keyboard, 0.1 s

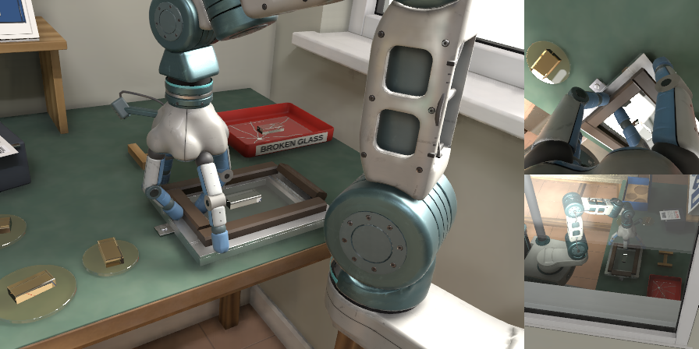R -76 370 577, 0 100 0, 84 0 54, 18, tips 0 -18 157, 97 0 156, 0 19 157, -98 0 155. Camera 1203, 4 47 88, 100 -8 0

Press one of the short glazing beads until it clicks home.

> x13 thumb 0 -7 3 middle 0 12 5
